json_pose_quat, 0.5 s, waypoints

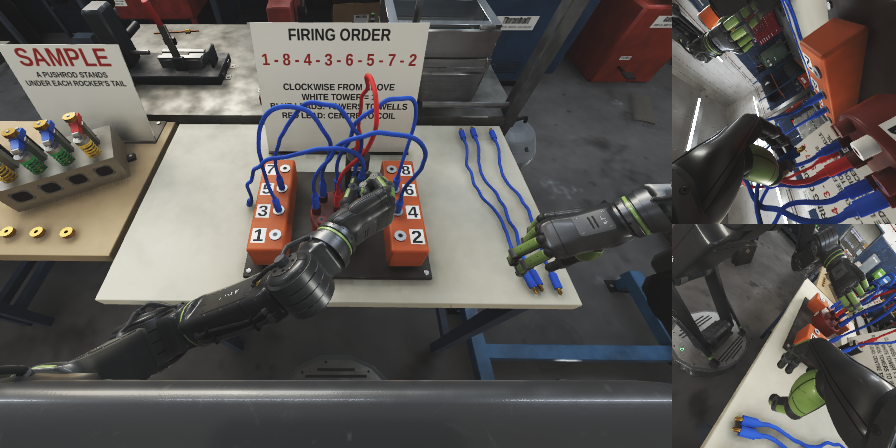R 295 -354 973, 0 0 -100, -1 100 0, 40, tips 15 19 124, 24 75 126, 6 75 125, -10 40 66, -21 39 60. L 414 -48 1058, 99 8 -13, -8 100 -1, 8, tips 15 -35 124, 25 -58 126, 5 -58 125, -10 -43 56, -22 -41 51. Base. Head 0 57. Camera 91 -3 1428, 54 0 -84, 0 -100 0
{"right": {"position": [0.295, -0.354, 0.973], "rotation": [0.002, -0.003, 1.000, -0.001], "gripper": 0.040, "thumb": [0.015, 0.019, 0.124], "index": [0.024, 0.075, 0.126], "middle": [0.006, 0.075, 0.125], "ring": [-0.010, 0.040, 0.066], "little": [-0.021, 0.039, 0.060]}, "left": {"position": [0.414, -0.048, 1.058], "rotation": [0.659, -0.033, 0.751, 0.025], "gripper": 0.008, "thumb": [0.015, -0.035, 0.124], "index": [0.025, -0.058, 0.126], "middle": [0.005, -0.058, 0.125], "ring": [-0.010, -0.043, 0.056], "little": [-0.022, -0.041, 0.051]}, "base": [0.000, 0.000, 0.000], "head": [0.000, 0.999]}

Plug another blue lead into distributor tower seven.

{"right": {"thumb": [0.015, 0.018, 0.124], "middle": [0.006, 0.074, 0.125]}, "left": {"position": [0.419, -0.051, 1.026], "rotation": [0.676, -0.026, 0.736, 0.034], "gripper": 0.000, "thumb": [0.023, -0.080, 0.096], "index": [0.018, -0.032, 0.112], "middle": [0.005, -0.035, 0.111], "little": [-0.021, -0.041, 0.052]}}
